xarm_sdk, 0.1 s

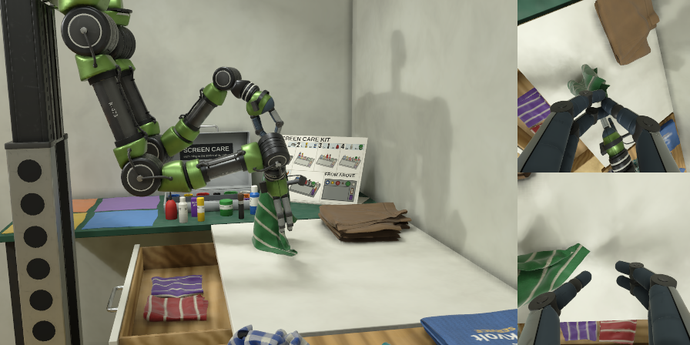R 569 -182 914, 17 3 -98, 1 -100 -3, 34, tips 0 -26 146, 12 25 147, -12 25 146. L 574 10 1133, 34 -6 -94, 79 -52 32, 0, tips 0 5 144, 12 -6 147, -12 3 144. Base. Camera 297 -1696 1326, 13 98 -17, 99 -14 -2
right.set_servo_cartesian([568.6, -182.5, 914.0, -178.0, -9.8, 0.0])
right.set_gripper_position(228)
right.move_thumb(0.0, -26.1, 145.5)
right.move_index(11.5, 24.6, 146.7)
right.move_middle(-11.5, 25.2, 146.2)
left.set_servo_cartesian([574.5, 10.2, 1132.7, 161.2, -7.8, 59.2])
left.set_gripper_position(0)
left.move_thumb(0.0, 4.9, 144.3)
left.move_index(11.5, -6.2, 146.8)
left.move_middle(-11.5, 3.3, 144.1)
base.move(0.0, 0.0, 0.0)

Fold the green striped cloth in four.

right.set_gripper_position(231)
right.move_thumb(0.0, -26.3, 146.0)
right.move_index(11.5, 24.9, 146.8)
right.move_middle(-11.5, 25.3, 146.2)
left.set_servo_cartesian([574.6, 11.6, 1129.0, 161.2, -7.8, 59.2])
left.set_gripper_position(4)
left.move_thumb(0.0, -24.7, 123.7)
left.move_index(11.5, 20.7, 131.3)
left.move_middle(-11.5, 21.9, 132.2)
